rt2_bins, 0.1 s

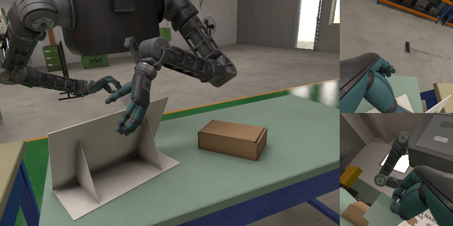R -172 55 220, 72 44 -54, 46 29 84, 0, tips 16 43 122, 21 54 124, 4 50 120, -13 72 121. L 284 -156 288, -40 -69 -61, -89 14 43, 96, tips 15 12 123, 21 -106 124, 4 -106 126, -12 -107 122. Base. Camera 917 -390 521, -78 52 -35, 57 82 -7

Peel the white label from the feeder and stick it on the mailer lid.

0 128 128 128 128 128 128 255 128 128 128 128 128 128 128 128 128 128 128 128 128 128 128 128 128 128 0 128 128 128 128 128 128 128 128 128 128 128 128 131 137 139
